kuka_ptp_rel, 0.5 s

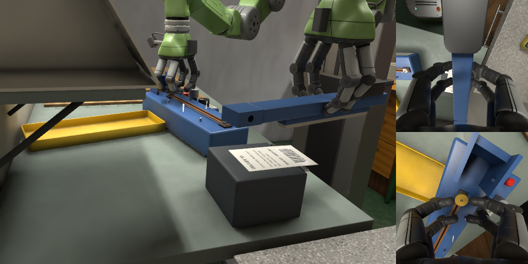R joints -21 8 40 64 121 149 -65, 515 -20 75, -2 3 -100, -90 -44 0, 22, tips 19 -19 130, 18 19 130, -18 15 129, -18 -15 129. L joints 26 -7 82 39 117 151 1, 483 396 160, 0 0 -100, 1 100 0, 29, tips 18 22 146, 18 -23 146, -18 -23 146, -18 22 146. Torso joints 819. Base. Camera 926 731 292, -50 -79 -35, -85 52 5

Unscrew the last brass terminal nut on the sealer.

R: PTP_REL {A1 0.42, A2 6.42, A3 -11.84, A4 7.35, A5 -1.18, A6 0.56, A7 50.86}
R: GRIP(14.4)
R: SET_thumb({thumb_x 0.0, thumb_y 4.6, thumb_z -0.4})
R: SET_index({index_x 0.0, index_y -4.5, index_z -1.6})
R: SET_middle({middle_x 0.0, middle_y -4.4, middle_z -1.2})
R: SET_ring({ring_x 0.0, ring_y 5.0, ring_z -1.7})
L: PTP_REL {A1 0.02, A2 -0.13, A3 0.12, A4 0.05, A5 -0.02, A6 0.03, A7 -0.04}
L: GRIP(14.2)
